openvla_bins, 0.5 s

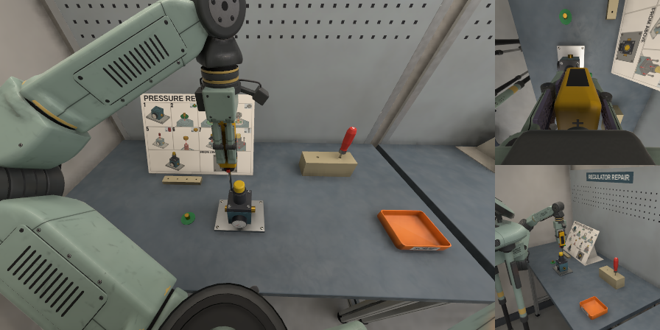R -47 -37 397, 0 74 67, 3 -67 74, 41. Base. Camera 484, 0 -74 -67

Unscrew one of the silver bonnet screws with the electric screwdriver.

128 128 128 128 128 128 68 128 128 128
